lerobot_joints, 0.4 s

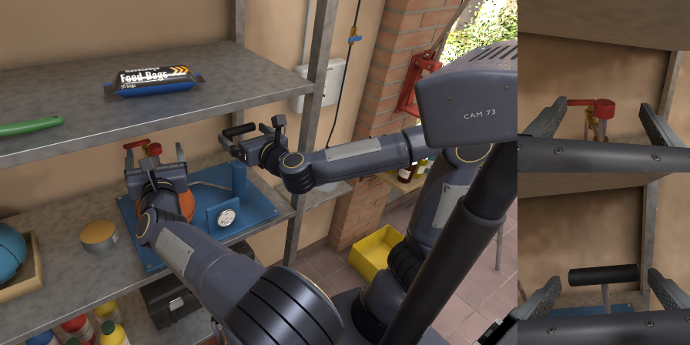R joints -67 20 -16 106 75 -55 111, 498 30 1235, 100 0 -9, 0 -100 0, 110. L joints 29 -13 17 120 121 34 39, 500 256 1252, 96 -27 9, -27 -96 0, 92. Torso joints 473. Camera -113 394 1650, 66 -45 -60, -54 -84 4
{"right_j1.pos": -66.8, "right_j2.pos": 19.8, "right_j3.pos": -15.6, "right_j4.pos": 106.4, "right_j5.pos": 74.6, "right_j6.pos": -55.5, "right_j7.pos": 110.6, "right_grip.pos": 100, "left_j1.pos": 29.2, "left_j2.pos": -12.6, "left_j3.pos": 17.0, "left_j4.pos": 119.9, "left_j5.pos": 121.2, "left_j6.pos": 34.5, "left_j7.pos": 38.6, "left_grip.pos": 83, "t1.pos": 473.1}

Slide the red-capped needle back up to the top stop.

{"right_j1.pos": -74.8, "right_j2.pos": 14.1, "right_j3.pos": -11.2, "right_j4.pos": 113.8, "right_j5.pos": 80.2, "right_j6.pos": -66.4, "right_j7.pos": 109.3, "right_grip.pos": 100, "left_j1.pos": 31.6, "left_j2.pos": -25.5, "left_j3.pos": 7.9, "left_j4.pos": 127.2, "left_j5.pos": 106.2, "left_j6.pos": 42.9, "left_j7.pos": 53.5, "left_grip.pos": 100, "t1.pos": 473.1}
